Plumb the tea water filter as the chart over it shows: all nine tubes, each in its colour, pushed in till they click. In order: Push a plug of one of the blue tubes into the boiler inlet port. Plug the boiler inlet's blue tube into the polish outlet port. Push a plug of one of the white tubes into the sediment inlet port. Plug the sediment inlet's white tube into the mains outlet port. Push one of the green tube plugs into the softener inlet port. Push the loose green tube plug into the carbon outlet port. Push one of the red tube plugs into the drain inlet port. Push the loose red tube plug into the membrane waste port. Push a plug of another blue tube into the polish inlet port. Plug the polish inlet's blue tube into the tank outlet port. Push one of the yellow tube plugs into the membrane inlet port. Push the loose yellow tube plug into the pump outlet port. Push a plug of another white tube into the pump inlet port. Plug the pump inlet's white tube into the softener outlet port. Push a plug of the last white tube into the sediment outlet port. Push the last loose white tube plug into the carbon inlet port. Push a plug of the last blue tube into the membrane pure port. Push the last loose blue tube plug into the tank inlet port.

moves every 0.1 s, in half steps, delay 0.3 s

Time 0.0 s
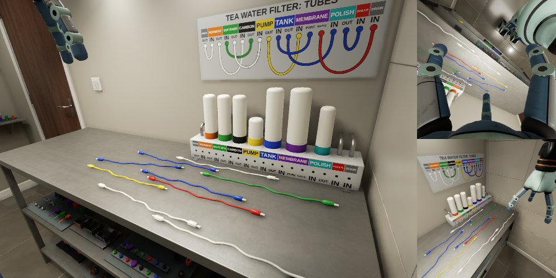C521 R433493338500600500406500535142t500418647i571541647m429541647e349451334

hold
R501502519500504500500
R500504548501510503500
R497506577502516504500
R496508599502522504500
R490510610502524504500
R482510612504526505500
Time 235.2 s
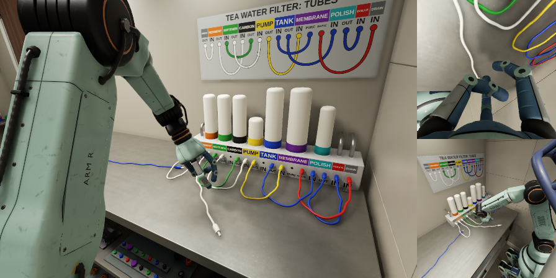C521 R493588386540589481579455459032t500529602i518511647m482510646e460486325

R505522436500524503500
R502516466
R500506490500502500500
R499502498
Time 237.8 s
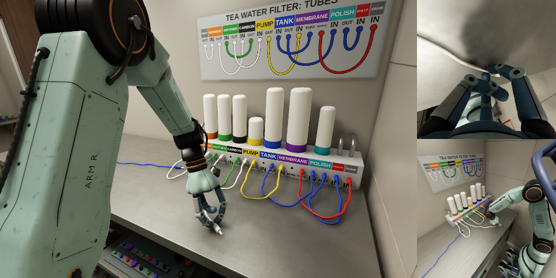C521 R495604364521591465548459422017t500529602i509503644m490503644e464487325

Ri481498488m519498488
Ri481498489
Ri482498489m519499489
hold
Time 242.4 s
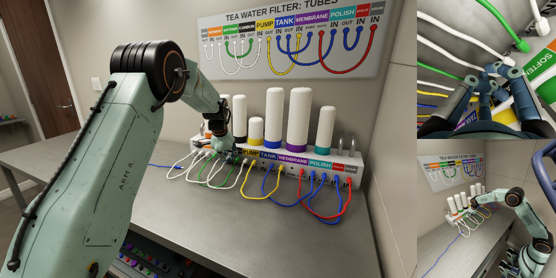C521 R511596441514593533538464585015t500529602i509499642m492499642e473503345

R504498509
R507498512
R509498516
R509498516
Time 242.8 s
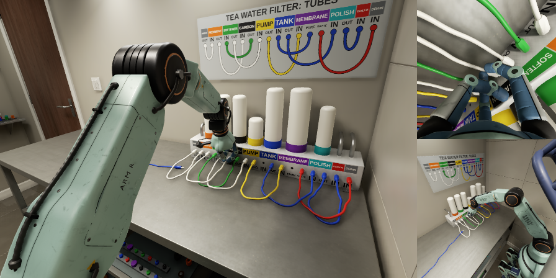C521 R511596442514593533538464585015t500529602i509498642m492498642e474504346

hold
hold
hold
R507500512509502496500
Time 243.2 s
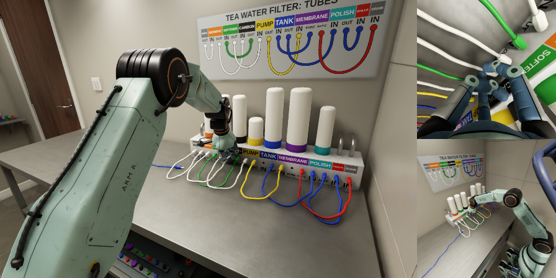C521 R512595443514594533538465585017t500529602i510495641m492494640e474506347

R510500517518504491500
R511500519522506489500
R512500523522506489500i482506493m518507493
R512500523522504489500m517508493
R512500523522504489500i481507493m518509493
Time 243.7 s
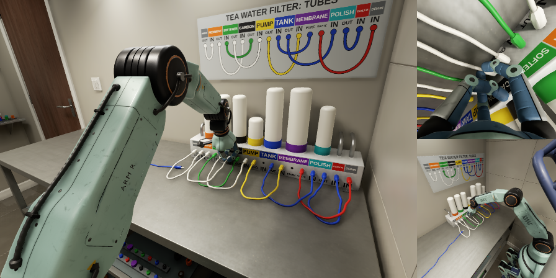C521 R513596444517591538539459582020t500529602i510492640m492491639e474504346

R513500525517504493500m518510494
R513500528514502495500
R514500529
R515500527
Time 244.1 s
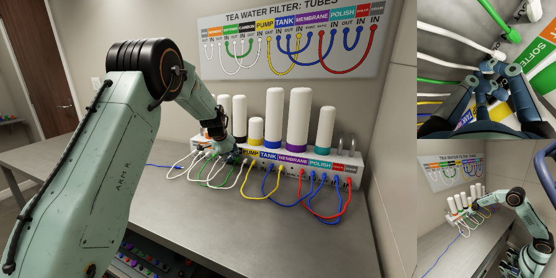C521 R514595446525583549538445574025t500529602i510487637m492486636e473502344

hold
R513500525
hold
hold
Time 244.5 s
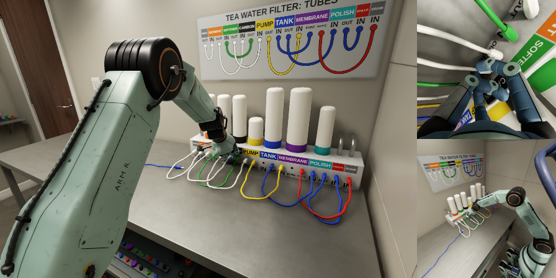C521 R514595448527581552538441572030t500529602i510483634m492482634e473502344

R508502514
R502502503503500498500
R496502495
R493502490502502499500
R493500490500502500500
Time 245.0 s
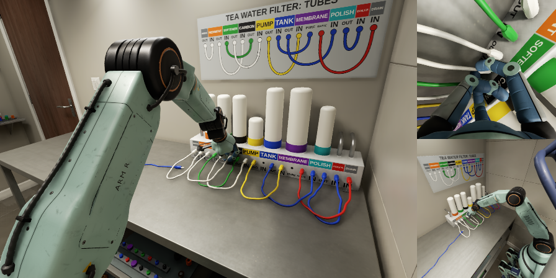C521 R514595447527581552538441572030t500529602i510483635m492482634e473502344

R494500492500500500500
R497500492
R498498494m519503490
Ri481499488m519501489
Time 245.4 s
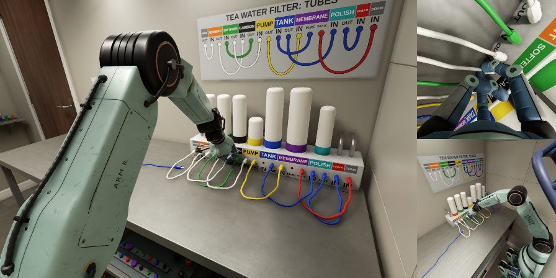C521 R513595445527581552538441572019t500529602i509493640m492493640e471500342

Ri480498488m520500489
hold
Rm520499488
Ri502503500m497504501
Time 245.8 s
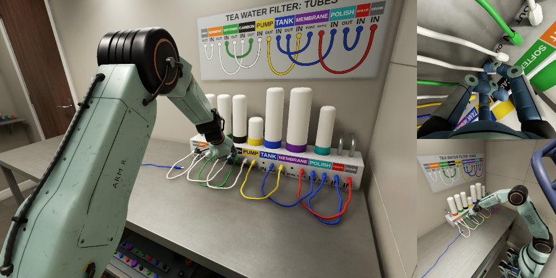C521 R512596444527581552538441572016t500529602i509497642m492496641e471499341

Ri510506499m490506499
hold
Ri510506498m490506498
Ri507507503m491508504
Ri502507505m497507506
Ri498505505m501505505
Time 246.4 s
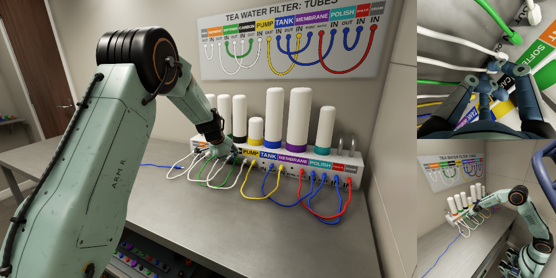C521 R512595443527581552538441571025t500529602i517502641m484501640e471499341

Ri497503503m503503503
hold
hold
hold
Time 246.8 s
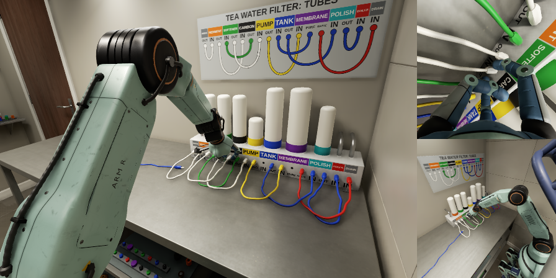C521 R512595443527581552538441571033t500529602i520510645m480509646e471499341

R471480501498508501500
R441462504497518502500
R413464507494536505500
R396476510492556506500
R386486514493568508500
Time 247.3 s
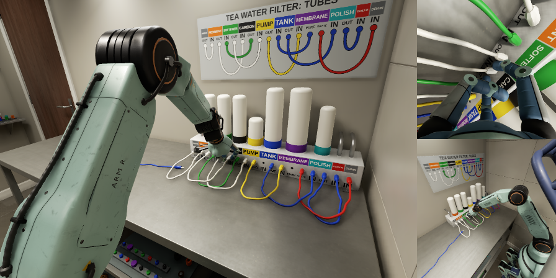C521 R510594443528581551540442571032t500529602i519510646m481510647e470498340

R382494515493574510500
R381498513494580512500
R381500513494580512500
R383504514495574514500
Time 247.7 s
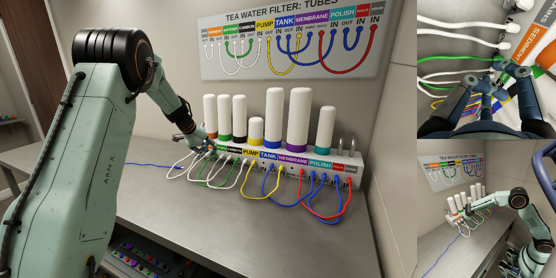C521 R489588445541585534566447554032t500529602i518510646m481510647e459498344

R385510513497570512500
R404518508499550508500
R429524505501528504500
R458518501500512503500
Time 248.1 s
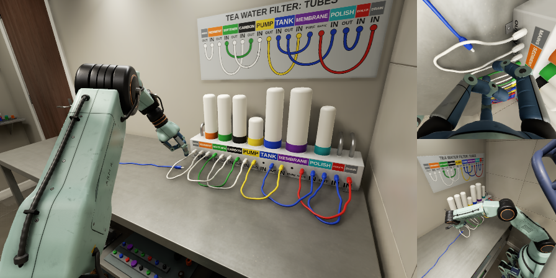C521 R463588447544590505589456509032t500529602i518510646m481510647e446513359

R486508501
R498502501500500500500
hold
hold
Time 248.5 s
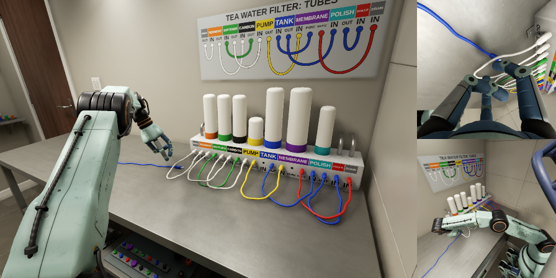C521 R446592448540591494590459486032t500529602i518510646m481510647e438525367

R503518510
R503536520
R503546520
R504544512
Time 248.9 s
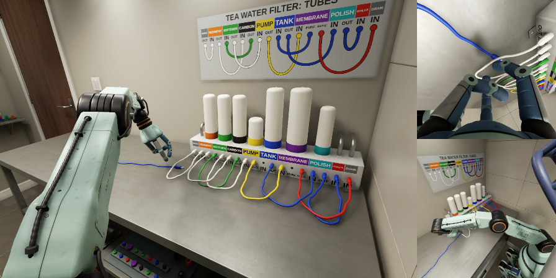C521 R446592448540591494590459486032t500529602i518510646m481510647e438526367

R516534501
R525524494
R527512493
R521504495
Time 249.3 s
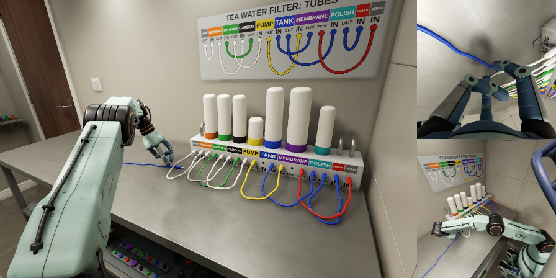C521 R446601451540591494590459486032t500529602i518510646m481510647e438533371

R512500496
R506500498
hold
hold
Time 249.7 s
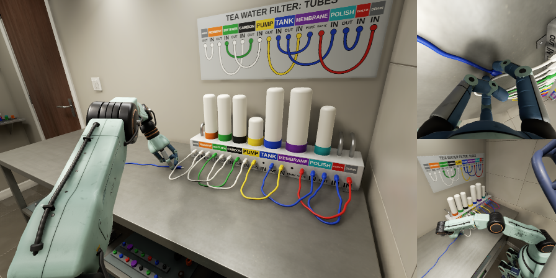C521 R451604450540591494590459486032t500529602i518510646m481510647e440531370

hold
hold
Ri491495501m509496500
Ri483491494m518491493
Ri482490492m518490492
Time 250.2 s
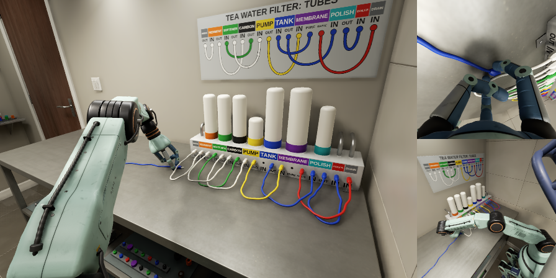C521 R452604450540591494590459486032t500529602i518510646m481510647e441530370

Ri485491491m515492491
Ri480491486m520492486
Ri480493486
Ri481496487m519496487
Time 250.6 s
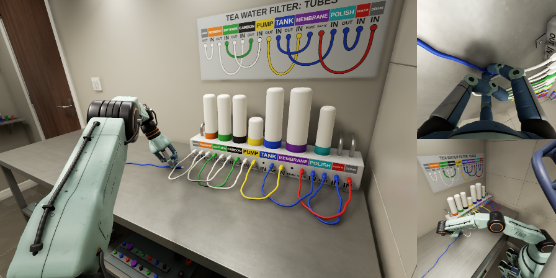C521 R452604450540591494590459486017t500529602i509504644m491503644e441530370

Ri482498489m519498489
hold
Ri482499490m518499490
hold
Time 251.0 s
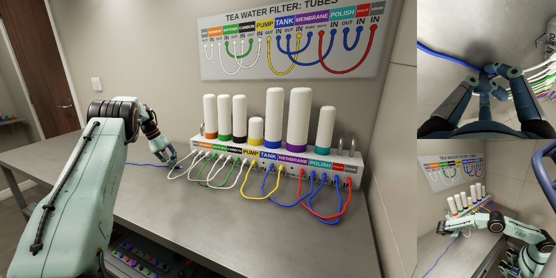C521 R452604450540591494590459486015t500529602i509498643m491498642e441530370

hold
R498496501
R493494500
R476496501500494500500
R456498498500490500500
R437494489500488500500
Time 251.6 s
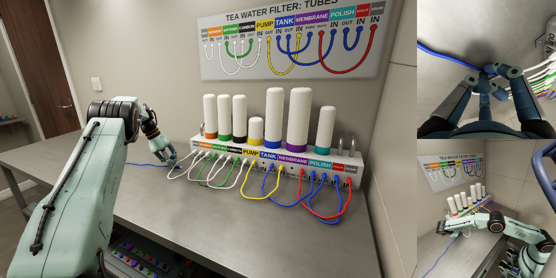C521 R452603450540591494590459486015t500529602i509499643m491499642e441530370

R429486475500490500500
R451474447500504500500
R478462419501518502500
R504460405500522503500
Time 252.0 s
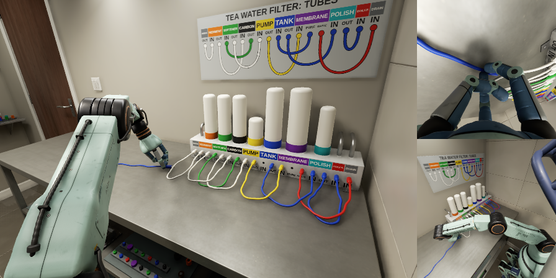C521 R441602449541591497591459493015t500529602i509499643m491499642e437528368

R522464405498518501500
R544472411
R564480418
R578488427
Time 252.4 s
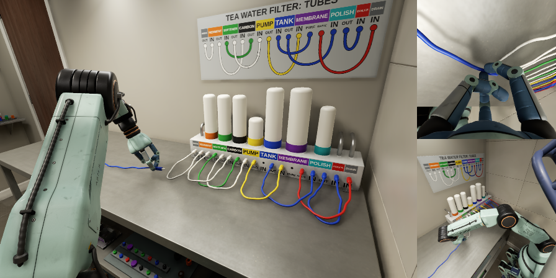C521 R438595431539592493590460483015t500529602i509499643m491499642e437513358

R585494433498496501500
R589496435497492500500
R588496440499492498500
R589498442500492500500
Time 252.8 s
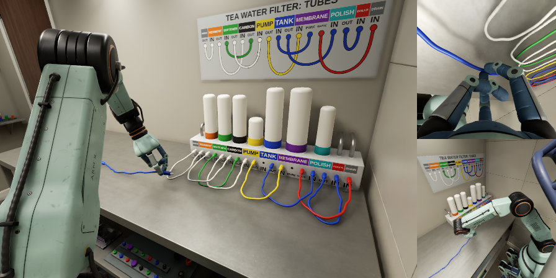C521 R452591414539592492590460481015t500529602i509499643m491499642e445498345

R588498440500490500500
R589498442499488498500
R591498445499488498500
R593498451500482500500
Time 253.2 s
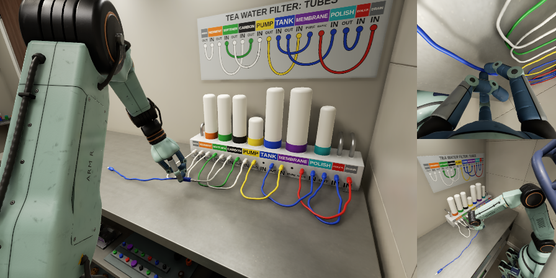C521 R472591401539592495591460487015t500529602i509499643m491499642e454489332

R596498459500476500500
R600498471499470498500
R603498481499464498500
R605498495500458500500
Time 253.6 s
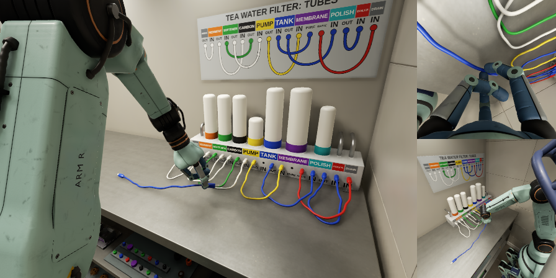C521 R492591390540592500592460499015t500529602i509499643m491499642e459484320

R605498505500452500500
R603498516500446497500
R607500523500440497500
R607500528502440499500
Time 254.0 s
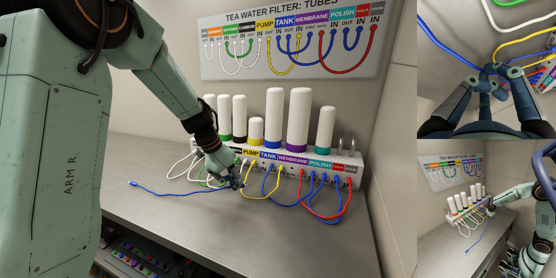C521 R515590387538592511589461525015t500529602i509499643m491499642e462482315

R607500531502440499500
R603502536500444497500
R594506543500452497500
R578512549500464497500
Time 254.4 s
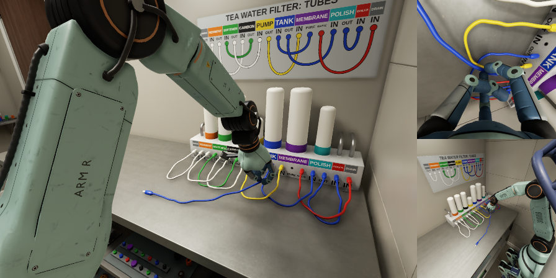C521 R538590393529592527570460560015t500529602i509499643m491499642e471486319

R562516551502474499500
R539514543500486500500
R524512532
R510506517
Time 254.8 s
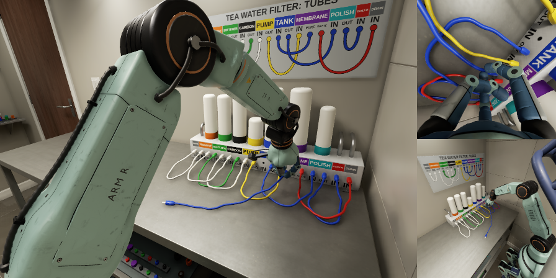C521 R557592402520592535547460578015t500529602i509499643m491499642e485495327

R502502506502500499500
R500500503
hold
hold
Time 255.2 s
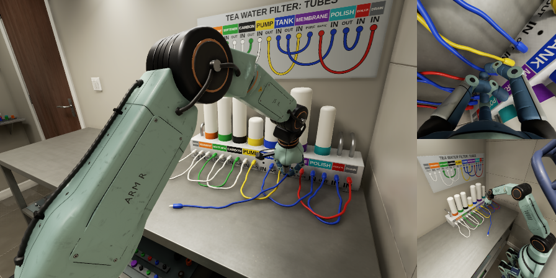C521 R562594408519592535544460580015t500529602i509499643m491499642e492502332

hold
hold
R505500504502500499500
R510502507503498498500
R510504507
